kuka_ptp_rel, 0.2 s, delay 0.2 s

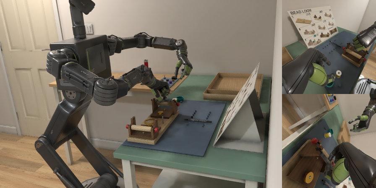R joints 72 20 -88 110 47 -53 -3, 427 94 92, 45 1 -89, -2 100 0, 2, tips 18 33 106, 18 56 108, 7 45 65, -10 42 58, -21 41 53. L joints 68 80 -75 92 133 -60 -21, 431 330 161, -29 -51 -81, -87 49 -1, 16, tips 15 -25 124, 15 -69 126, 6 -44 74, -10 -40 66, -22 -39 59. Torso joints 406. Base. Camera 927 -1214 608, -41 85 -31, 91 41 -9

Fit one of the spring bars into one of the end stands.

R: GRIP(9.7)
R: SET_thumb({thumb_x 0.0, thumb_y 2.3, thumb_z -1.5})
R: SET_index({index_x -1.0, index_y 3.4, index_z -1.1})
R: SET_middle({middle_x 0.0, middle_y -1.0, middle_z 2.9})
R: SET_ring({ring_x 0.1, ring_y -0.5, ring_z 2.5})
R: SET_little({little_x -0.4, little_y -0.1, little_z 2.4})
L: GRIP(16.1)
